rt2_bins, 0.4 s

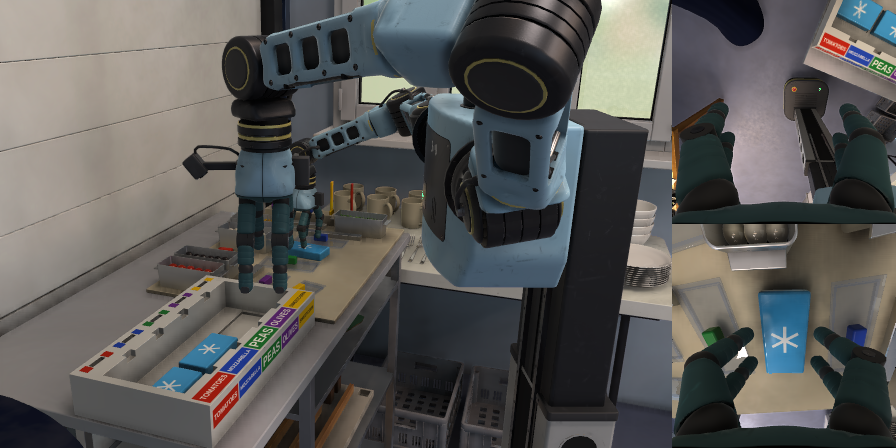R 334 -642 60, 0 0 -100, -43 -90 0, 62, tips 19 -39 131, 19 39 131, -19 39 131, -19 -39 131. L 347 220 338, 0 0 -100, 0 -100 0, 112, tips 19 66 131, 19 -66 131, -19 -66 131, -19 66 131. Base. Camera 279 931 619, -2 -95 -32, -100 1 1

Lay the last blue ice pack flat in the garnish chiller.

0 127 127 124 128 128 128 113 128 128 128 128 128 128 128 128 128 128 128 128 128 128 128 128 128 128 0 128 128 128 128 128 128 128 128 128 128 128 128 128 128 128
